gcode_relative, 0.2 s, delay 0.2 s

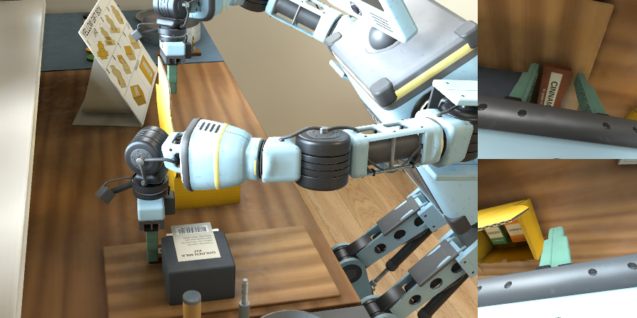R 593 -220 158, 4 15 -99, 3 -99 -14, 0. L 693 260 37, 1 0 -100, -6 -100 0, 54. Base. Camera 767 1348 823, -19 -86 -48, -98 20 2

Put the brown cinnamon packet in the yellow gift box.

T2 G91 G1 X-0.2 Y0.0 Z-2.8
